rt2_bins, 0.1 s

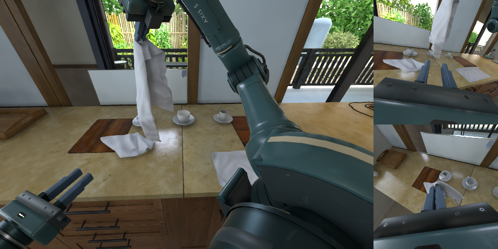R 516 -330 513, 77 -13 -63, -16 -99 0, 4. L 435 -51 220, 37 -93 0, -93 -37 1, 29. Head -47 34. Camera 90 -65 526, 56 -61 -55, -73 -68 0

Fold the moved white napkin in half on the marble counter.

0 128 137 134 127 125 128 243 128 128 128 128 128 128 189 128 128
